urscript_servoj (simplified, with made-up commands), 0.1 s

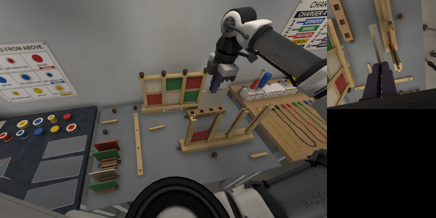R joints 66 108 -73 105 -67 100 -71, 686 -72 1122, 0 1 -100, -91 -42 -1, 4. Torso joints 664. Base. Head 14 48. Camera 246 19 1454, 65 16 -74, 24 -97 0
servoj([1.1475, 1.8853, -1.2758, 1.8323, -1.1767, 1.7492, -1.2374])
rq_move(246)
set_torso([0.664])
set_base([0.000, 0.000, 0.0000])
set_head([0.2428, 0.8369])

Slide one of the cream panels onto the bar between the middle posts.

servoj([1.2110, 1.8905, -1.2466, 1.7410, -1.1843, 1.8121, -1.3749])
rq_move(255)
set_base([0.000, 0.000, 0.0001])
